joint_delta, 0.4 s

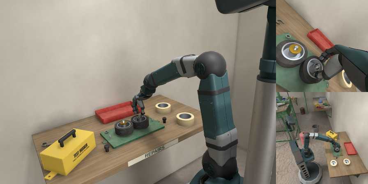R joints 24 4 112 27 0, 530 -195 945, 0 0 -100, 91 -41 0, 45, tips 15 17 124, 24 77 125, 7 77 125. Torso joints 456. Base. Camera -68 630 1434, 55 -76 -34, -82 -56 -7

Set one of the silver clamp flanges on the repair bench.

R500506509486500489t500505500i500495500m500495500
